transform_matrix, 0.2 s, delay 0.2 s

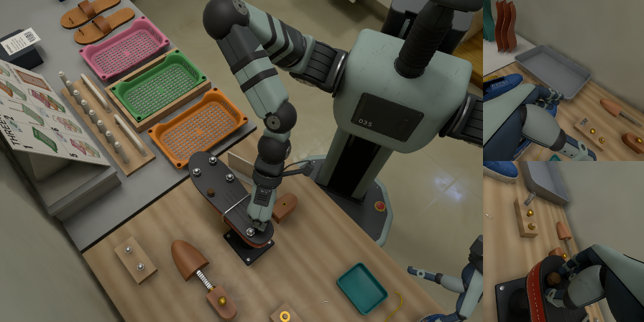R 452 -172 187, 0 -2 -100, 99 16 0, 15, tips 12 19 104, 13 59 105, 6 36 62, -9 34 55. L 529 156 355, 24 -75 -61, -78 -53 33, 81, tips 13 10 103, 18 -89 104, 3 -89 105, -11 -90 102. Base. Camera 775 -75 1093, -43 -21 -88, -43 90 0
right matrix: -0.163 0.987 0.003 0.452 0.986 0.163 -0.015 -0.172 -0.015 0.001 -1.000 0.187; gripper: 0.015; thumb: 0.012 0.019 0.104; index: 0.013 0.059 0.105; middle: 0.006 0.036 0.062; ring: -0.009 0.034 0.055
left matrix: 0.572 -0.783 0.244 0.529 -0.399 -0.525 -0.752 0.156 0.717 0.333 -0.613 0.355; gripper: 0.081; thumb: 0.013 0.010 0.103; index: 0.018 -0.089 0.104; middle: 0.003 -0.089 0.105; ring: -0.011 -0.090 0.102
base: 0.000 0.000 0.000

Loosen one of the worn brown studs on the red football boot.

right matrix: 0.371 0.929 0.012 0.453 0.929 -0.371 -0.013 -0.169 -0.008 0.016 -1.000 0.188; gripper: 0.005; thumb: 0.012 0.026 0.104; index: 0.013 0.050 0.105; middle: 0.005 0.037 0.062
left matrix: 0.572 -0.784 0.243 0.529 -0.398 -0.524 -0.753 0.157 0.717 0.333 -0.612 0.355
